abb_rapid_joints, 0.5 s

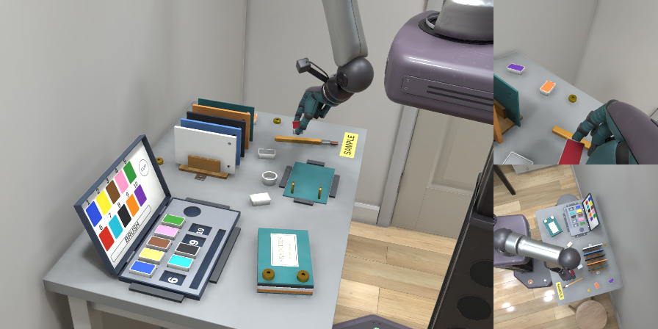R joints 23 80 -4 122 8 -64 45, 379 -167 91, 35 16 -92, 41 -91 0, 23, tips 15 20 124, 15 74 125, 7 43 69, -10 41 61, -21 40 55. Torso joints 904. Base. Camera 27 931 705, 34 -77 -54, -90 -43 4
MoveAbsJ [22.7,80.3,-4.2,122.3,7.9,-64.1,45.1], vmax, fine, tool0;
g_MoveTo 23.3;
Set_thumb [15.0,20.3,124.2];
Set_index [15.4,73.7,125.1];
Set_middle [6.5,43.5,68.7];
Set_ring [-10.0,40.6,61.5];
Set_little [-21.0,40.2,55.4];
Set_torso [904.1];
Set_base [0.0,0.0,0.0];

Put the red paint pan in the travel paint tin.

MoveAbsJ [6.8,78.4,2.6,125.7,10.4,-66.5,36.5], vmax, fine, tool0;
g_MoveTo 8.4;
Set_thumb [15.8,25.6,123.7];
Set_index [15.9,68.9,124.4];
Set_middle [6.5,43.5,68.6];
Set_ring [-10.3,40.3,61.7];
Set_little [-20.5,40.2,55.4];
Set_base [-0.2,0.2,0.0];
